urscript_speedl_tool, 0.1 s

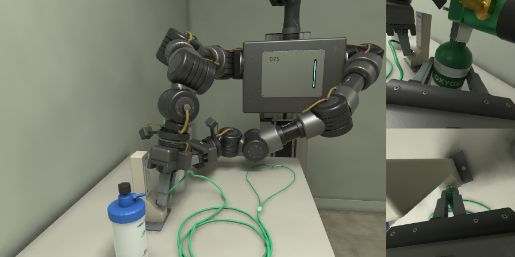R -77 323 605, -19 97 -15, 38 22 90, 11. L -75 296 763, -83 5 -56, -56 1 83, 63. Camera 1229, -1 26 97, 100 4 0

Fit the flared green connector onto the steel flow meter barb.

speedl(in_tool([0.005, 0.006, 0.000, 0.34, 0.02, 0.46]), a=5) # right
rq_move(254) # right
speedl(in_tool([0.000, 0.001, 0.000, 0.00, 0.00, 0.00]), a=5) # left
rq_move(131) # left
